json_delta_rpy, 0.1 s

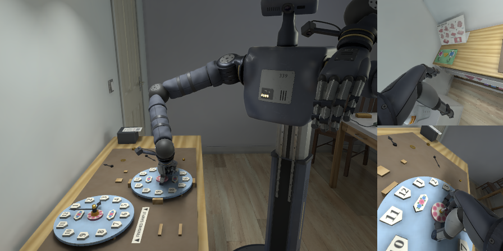R 360 -362 35, 6 -7 -100, -79 -62 0, 31, tips 16 16 107, 16 78 108, 6 45 63, -10 42 56, -22 42 51. L 475 269 456, 0 0 -100, -100 0 0, 96, tips 15 12 123, 21 -106 124, 4 -106 125, -13 -107 122, -28 -104 102. Base. Camera 1042 403 607, -71 -64 -30, -66 75 -2

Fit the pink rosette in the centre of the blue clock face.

{"right": {"grip": 0.35, "thumb": {"thumb_x": -0.4, "thumb_y": -1.5, "thumb_z": 2.0}, "index": {"index_x": -0.6, "index_y": 1.5, "index_z": 1.6}}}
